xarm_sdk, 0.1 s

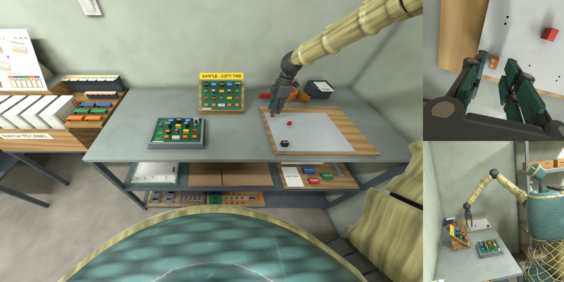R 744 -390 70, 0 -1 -100, -100 8 0, 30. Base. Camera 128 -7 553, 65 -5 -76, -7 -100 0
arm.set_servo_cartesian([744.3, -389.6, 70.0, 179.8, -0.6, -94.7])
arm.set_gripper_position(230)
base.move(0.0, 0.0, 0.0)

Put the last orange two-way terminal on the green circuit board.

arm.set_servo_cartesian([744.3, -391.4, 62.2, 179.9, -0.6, -94.7])
arm.set_gripper_position(185)
base.move(0.0, 0.1, 0.0)
